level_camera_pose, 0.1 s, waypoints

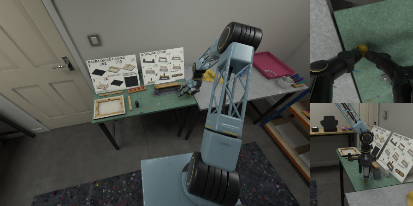R 321 898 789, 0 100 0, -100 0 2, 4, tips 0 -11 175, 30 106 172, 0 16 178, -30 101 174. Camera 954, 0 80 60, 100 0 0
R580725447500600500400500502004t500500500i500500500m500500500r500500500

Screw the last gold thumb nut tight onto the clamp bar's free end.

R580723447501600500400501503000t500505498i500501499m500491496
